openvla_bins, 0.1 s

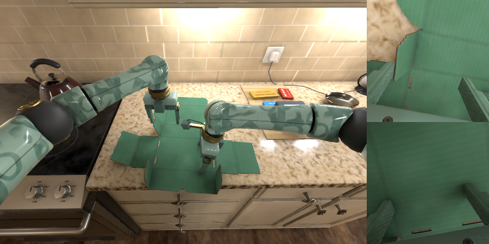R 65 124 571, -17 68 71, 6 -72 70, 100. L -72 -7 610, 5 70 71, 99 3 -10, 91. Base. Head 0 46. Camera 511, 0 -70 -72

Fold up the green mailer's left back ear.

128 128 128 128 128 128 232 135 130 129 128 128 128 209 128 128 128 128 128
